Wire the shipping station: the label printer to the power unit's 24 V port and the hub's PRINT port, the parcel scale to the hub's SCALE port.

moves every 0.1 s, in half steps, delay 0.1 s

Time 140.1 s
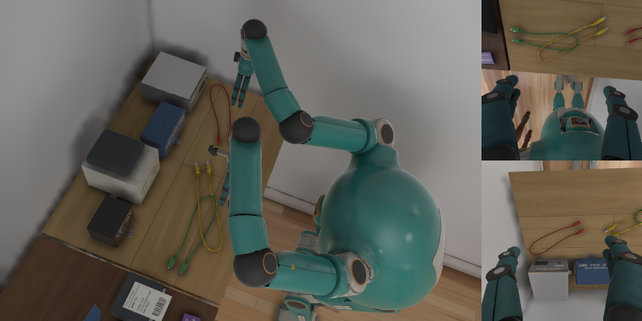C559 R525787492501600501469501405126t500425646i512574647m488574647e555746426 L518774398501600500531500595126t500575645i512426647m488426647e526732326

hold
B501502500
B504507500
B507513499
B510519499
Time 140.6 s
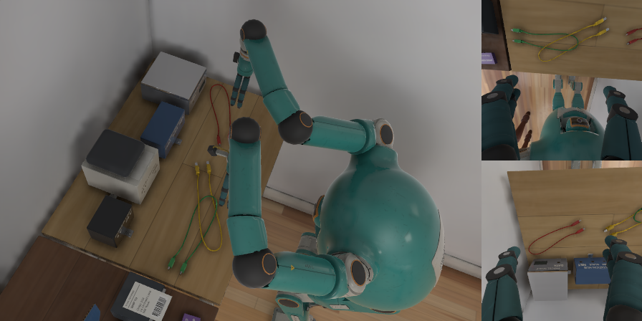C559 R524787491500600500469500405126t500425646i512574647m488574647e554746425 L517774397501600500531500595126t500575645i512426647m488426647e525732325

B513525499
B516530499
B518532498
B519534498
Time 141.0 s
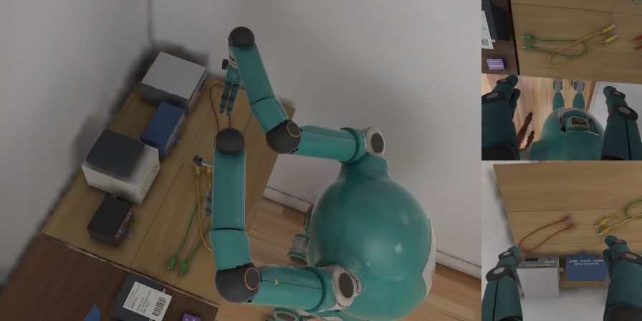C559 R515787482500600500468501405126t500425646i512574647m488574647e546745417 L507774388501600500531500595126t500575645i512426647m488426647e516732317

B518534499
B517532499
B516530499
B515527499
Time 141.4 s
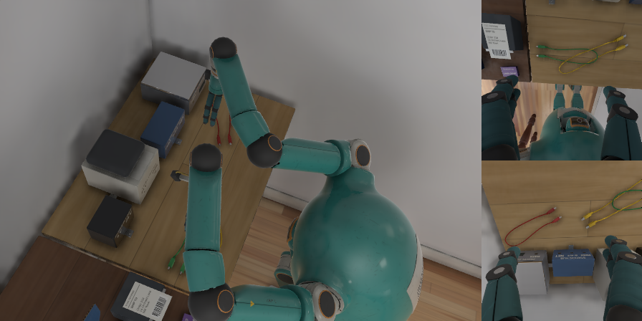C559 R503787471501600501468501405126t500425646i512574647m488574647e534746406 L495774377501600500532500595126t500575645i512426647m488426647e503732306

B512522499
B509516499
B505510499
hold
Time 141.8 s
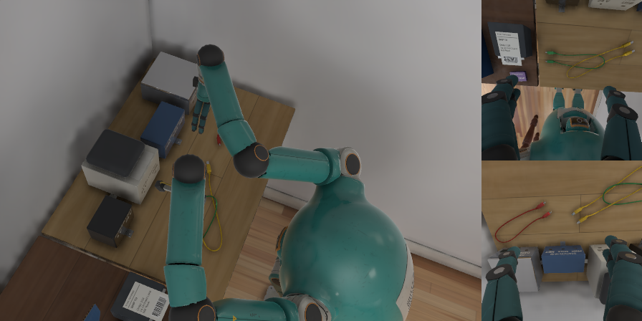C559 R495787465501600501468501405126t500425646i512574647m488574647e526746399 L487774370501600500532500595126t500575645i512426647m488426647e495732298

hold
hold
hold
hold
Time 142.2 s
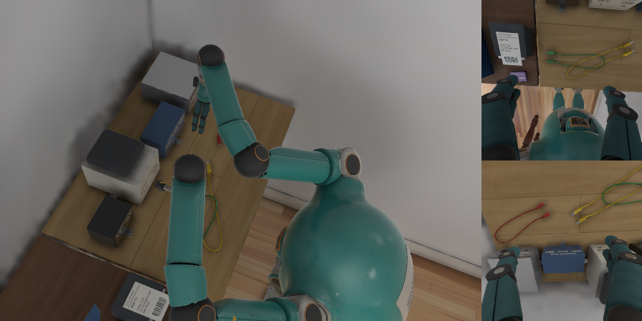C559 R496787465501600501468501405126t500425646i512574647m488574647e525746398 L488774370501600500532500595126t500575645i512426647m488426647e494732298

hold
hold
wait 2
R501500502
R500498504501498502500
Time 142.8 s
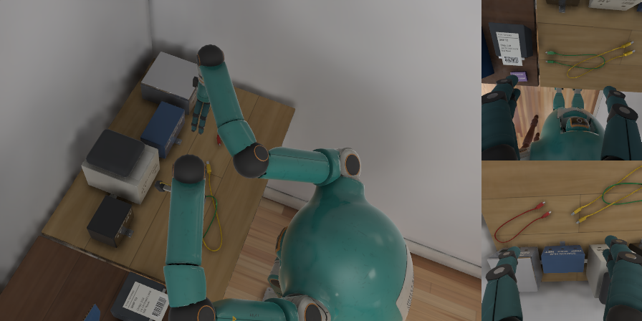C559 R495787465501600501468501405126t500425646i512574647m488574647e525746398 L488774370501600500532500595126t500575645i512426647m488426647e494732298

R500496509503494501500
R501492513503492503500e495506504
R500492515505492502500e494510505
R499492518505490502500e496506506
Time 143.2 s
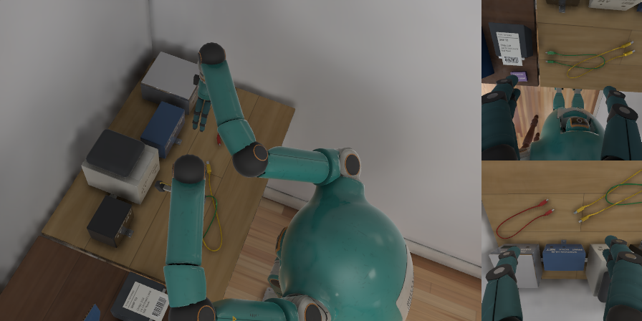C559 R496786467499600503472502404126t500425646i512574647m488574647e525746399 L488774370501600500532500595126t500575645i512426647m488426647e494732298

R501488522506488504500e495504509
R503484525509486505500e495504509
R503484527511484504500e493508510
R502482530511482504500e492510512
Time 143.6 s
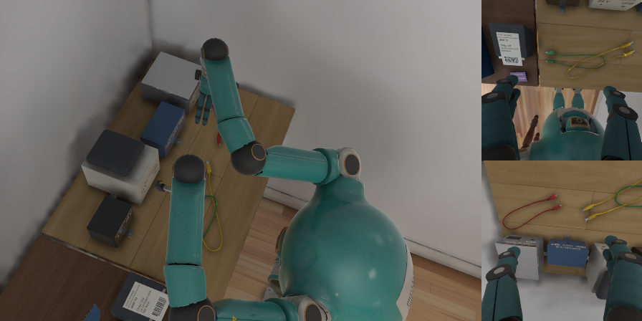C559 R496783472496600508481507402126t500425646i512574647m488574647e524747400 L488774370501600500532500595126t500575645i512426647m488426647e494732298

R503480531512480503500e492510512
R504478533514478502500e492510512
R504474533515478500500e491512515
R505472535517476499500e491514515
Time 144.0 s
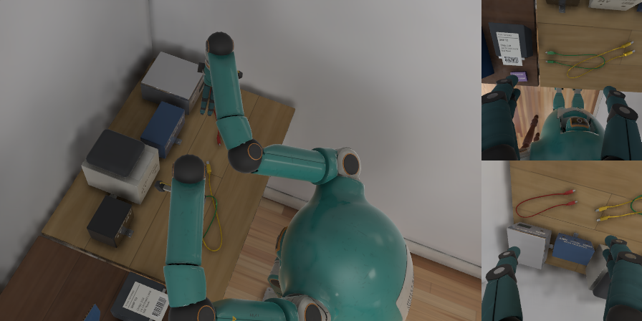C559 R497778479492598517496516401126t500425646i512574647m488574647e522749403 L488774370501600500532500595126t500575645i512426647m488426647e494732298

R506470539522472499500e491514515
R508466538523470496500e491514515
R509464535524470494500e490516517
R507462536525468493500e490518517
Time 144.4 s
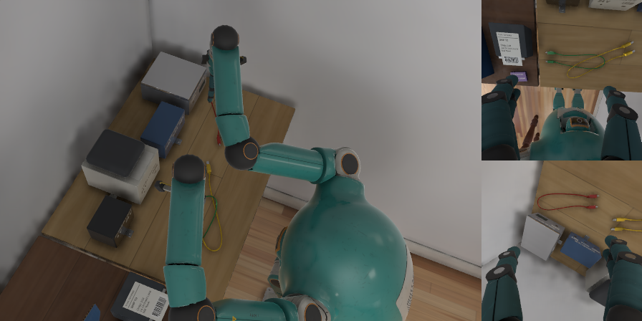C559 R498771488490595530518531407126t500425646i512574647m488574647e520752407 L488774370501600500532500595126t500575645i512426647m488426647e494732298

R507458536528464490500e489520520
R508454533529464487500e490518522
R507454530531462482500e489524520
R506452528534462478500e490524517
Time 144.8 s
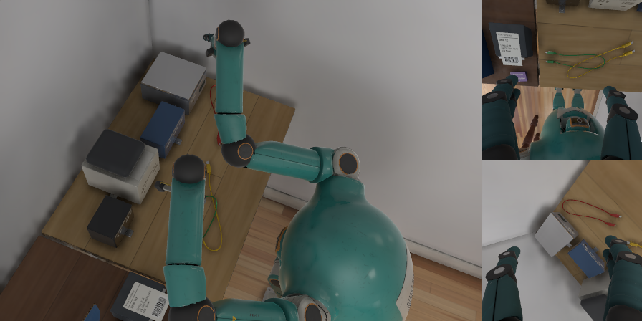C559 R500761496488588546545546423126t500425646i512574647m488574647e518756411 L488774370501600500532500595126t500575645i512426647m488426647e494732298

R504448524535462476500e491522519
R502446519535460471500e491524524
R500444515536460464500e492528521
R498448510538460459500e491528524
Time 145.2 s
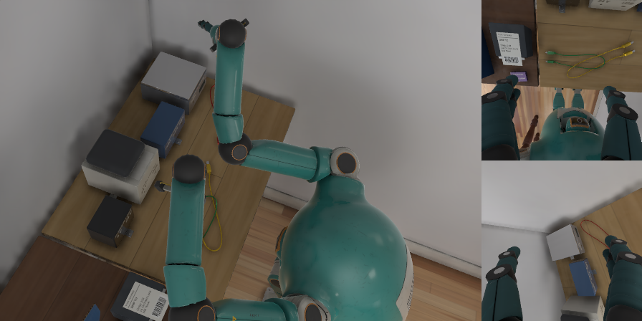C559 R501749501489576564574549454126t500425646i512574647m488574647e516761416 L488774370501600500532500595126t500575645i512426647m488426647e494732298

R493446503539460456500e490532522
R488448499540460452500e493530523
R485446491539460445500e495530522
R478452486540462438500e495536522
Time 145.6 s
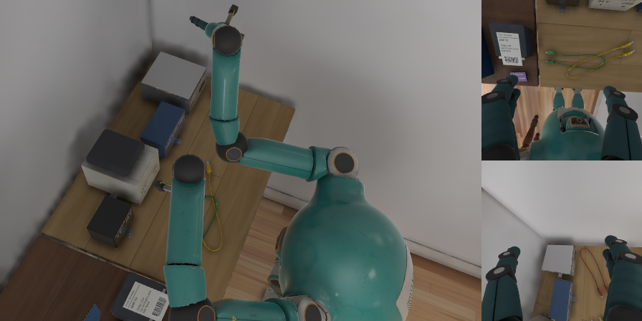C559 R499736502491558581596526492126t500425646i512574647m488574647e515767421 L488774370501600500532500595126t500575645i512426647m488426647e494732298

R473456479540466434500e495536524
R466462473541468429500e496538521
R462466469542470427500e498542525
R460468474546476422500e499544538
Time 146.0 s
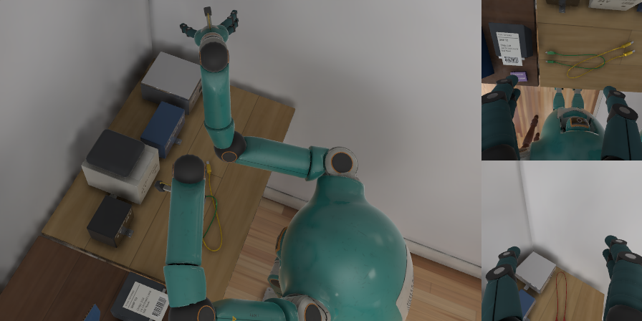C559 R492726497494536593595472517126t500425646i512574647m488574647e514775426 L488774370501600500532500595126t500575645i512426647m488426647e494733298

R466464493553486422500e505546559
R479454522558500434500e515546587
R491448543562510453500e528542606
R493452549562512461500e537536613
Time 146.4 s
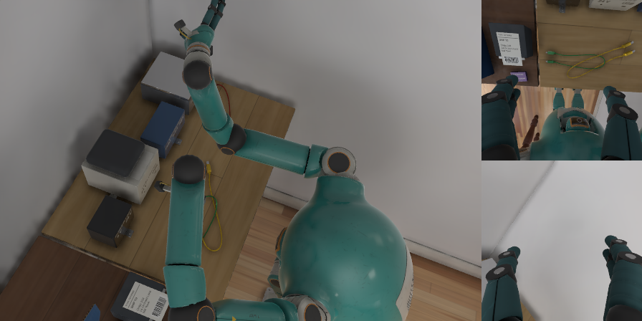C559 R486716498499498600565424500126t500425646i512574647m488574647e515784438 L487774370501600500532500595126t500575645i512426647m488426647e494733298

R488460542559512460500e551534613
R477474532559510456500e557532608
R464484518563508459500e565528600
R451490498570498471500e573522594
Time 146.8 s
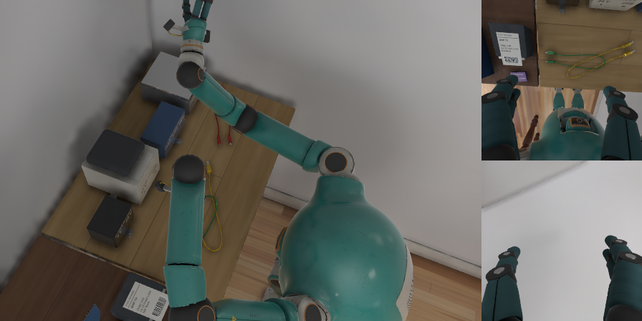C559 R484708505501460592540416463126t500425646i512574647m488574647e525792462 L488774370501600500532500595126t500575645i512426647m488426647e494733298

R440498470576482484500e575514585
R433510449570466490500e564508565
R432526441559454491500e555504550
R429542435550448484500e549500541
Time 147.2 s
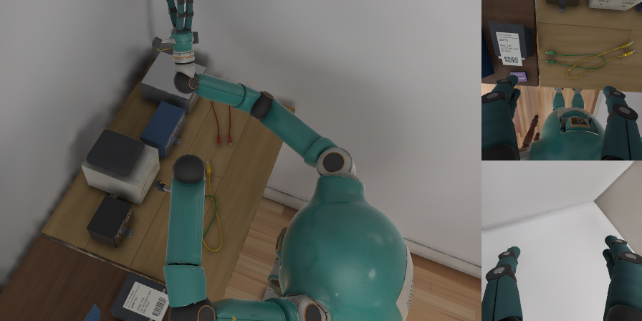C559 R468708497481417553537444426126t500425646i512574647m488574647e540795479 L488774370501600500532500595126t500575645i512426647m488426647e494733298

R426556428547444472500e548494538
R423564416548446461500e549484535
R432560406551454453500e542472530
R444550400552468450500e535466524
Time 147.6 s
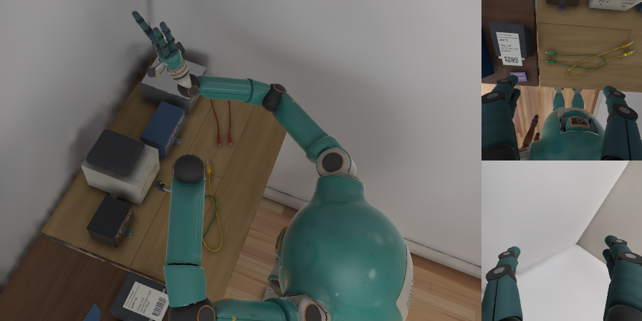C559 R451721480447416508554459427126t500425646i512574647m488574647e550794488 L488774370501600500532500595126t500575645i512426647m488426647e494732298

R460538402553480452500e528460518
R472534412553490457500e524460514
R481536428552496459500e520458511
R485546447549502458500e525460511
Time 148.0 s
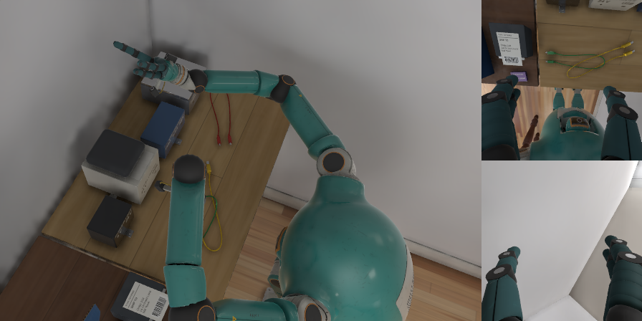C559 R442732460422443473550470419126t500425646i512574647m488574647e556786491 L488774370501600500532500595126t500575645i512426647m488426647e494732298

R489550470547508459500e523460507
R492554488545514463500
R499556507541518464500
R505550522540522467500
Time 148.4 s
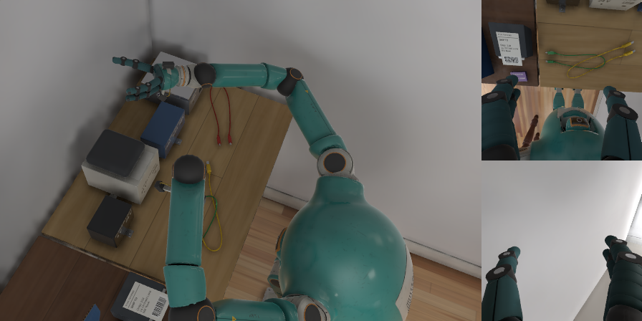C559 R439744455408479467536486408126t500425646i512574647m488574647e561779493 L488774370501600500532500595126t500575645i512426647m488426647e494733298

R507548536536526468500e524466505
R510544548533528470500
R516536556530530474500
R521534563528532474500
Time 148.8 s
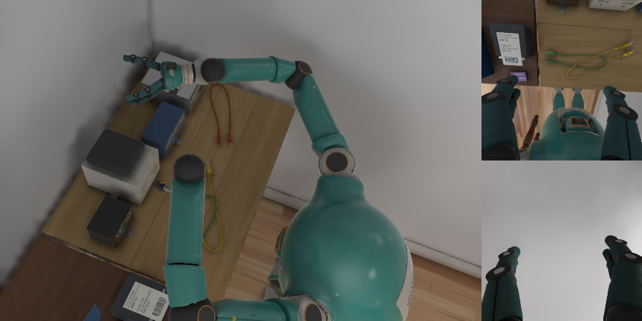C559 R441755465401508485516506401126t500425646i512574647m488574647e566772495 L488774370501600500532500595126t500575645i512426647m488426647e494732298

R526520563528532479500e521474502
R527514560527530481500e518476501
R530508557526530484500e515478500
R531504550527530486500e510478498
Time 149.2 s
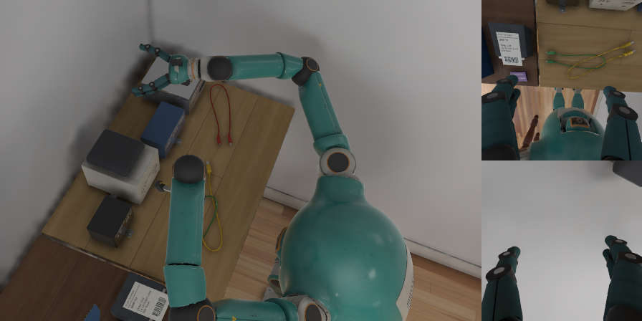C559 R447760479404524512494525403126t500425646i512574647m488574647e571768495 L488774370501600500532500595126t500575645i512426647m488426647e494733298

R530498542527528488500e509474496
R528492533527524488500e506474495
R526486523526520490500e502480495
R523486518525518493500e499480494
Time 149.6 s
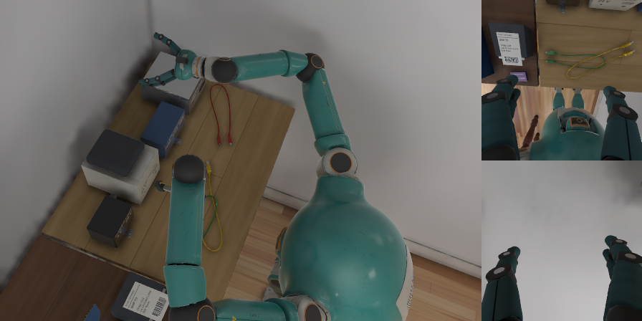C559 R454759488410527535480545413126t500425646i512574647m488574647e573763495 L488774370501600500532500595126t500575645i512426647m488426647e494733298

R520486515522516495500e499480494
R519482513520514495500e499482494
R517484510518512496500e500488496
R517486510516512497500e500488496
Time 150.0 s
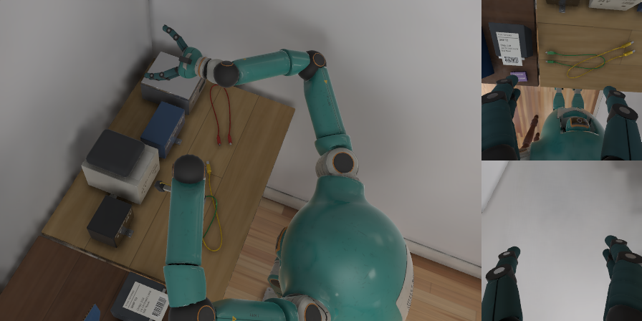C559 R458755492416523549472560425126t500425646i512574647m488574647e573759494 L488774370501600500532500595126t500575645i512426647m488426647e494732298

R517486508514512498500e500486496
R514486507511510500500
R511490506508506499500
R509490505508506499500
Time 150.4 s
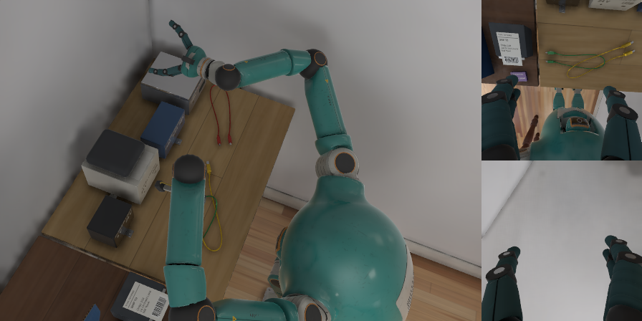C559 R462752494421519558467567433126t500425646i512574647m488574647e574756493 L488774370501600500532500595126t500575645i512426647m488426647e494732298

R508492503
R504496500502504499500
R503498501502502499500
hold
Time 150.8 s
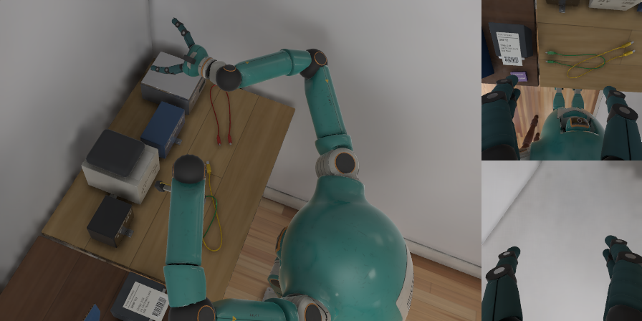C559 R464751494423518561466569436126t500425646i512574647m488574647e574756493 L488774370501600500532500595126t500575645i512426647m488426647e494732298

hold
hold
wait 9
R512518497500492491500t500507500i500493500m500493500 L509494485503486501500
R525538493500482480500t500512500i500488500m500488500 L516490471506472504500
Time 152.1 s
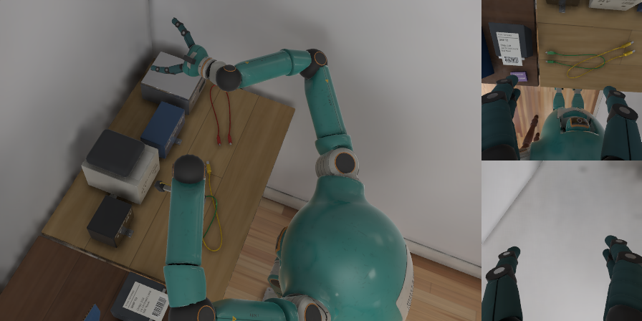C559 R464751494423518561466570437126t500425646i512574647m488574647e574756493 L488774370501600500532500595126t500575645i512426647m488426647e494732298

R533546490500476476500t500511500i500489500m500489500 L521486464509466505500
R533548490501476473500t500509499i500490499m500490499 L521486464509466505500
R533552490502474471500t500507500i500489500m500489500 L519486465509466505500e508510455
R533554490500474471500t500506500i500489500m500489500 L519486465508466503500e504516459
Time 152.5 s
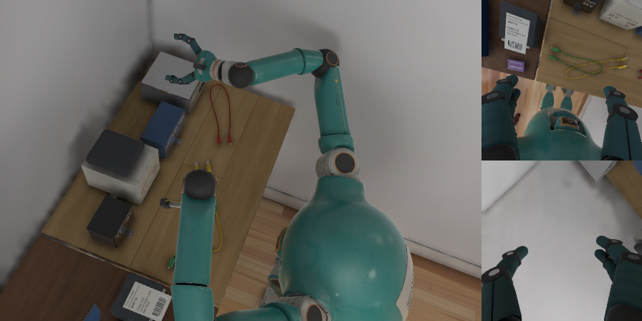C559 R471762492418533547492574434103t500439646i512559647m488559647e583757495 L492771362496600506506494600126t500575645i512426647m488426647e497731288

R533554490500476471500t500506500i500488500m500488500 L519486465508466503500e506514460
R533552490500476471500t500507500i500489498m500489498 L519486465508466503500e511508462
R533554490500474471500t500507500i500489493m500489493 L519486465508466503500e513510461
R533554492500474471500t500508500i500488487m500488487 L522486466509466505500e511510466
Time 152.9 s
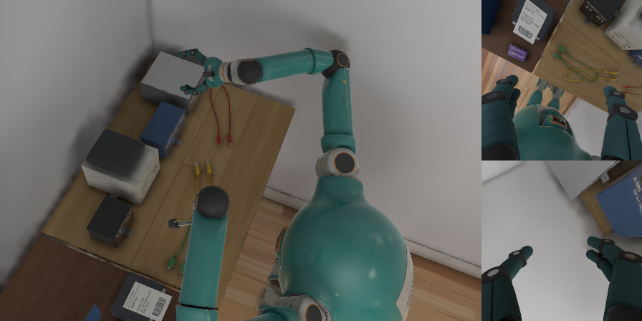C559 R477773489419549533518574435084t500446646i512547646m488547646e592759496 L495768355492599510483488598126t500575645i512426647m488426647e499734279

R533552492500474471500t500508498i500488486m500488486 L522486466509466505500
R531552491502474471500t500509494i500489490m500489490 L519486465508466503500
R531554491502476471500t500509491i500489496m500489496 L519488465508466503500e510512474
R531554491500476471500t500510488i500490499m500490499 L520486467508466503500e506514475
